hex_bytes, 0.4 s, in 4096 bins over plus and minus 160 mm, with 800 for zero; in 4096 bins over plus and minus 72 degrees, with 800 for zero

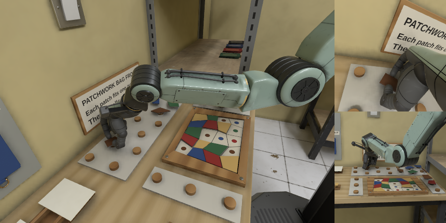R -192 379 438, -18 98 -12, -65 -3 76, 14, tips 23 32 129, 23 78 131, 8 52 83, -13 48 74. Base. Camera 384, -2 53 85, 100 4 0

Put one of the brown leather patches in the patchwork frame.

7A27CF7357F67FF82BFFF8008008008008008008008027CE80080D7DC800800800
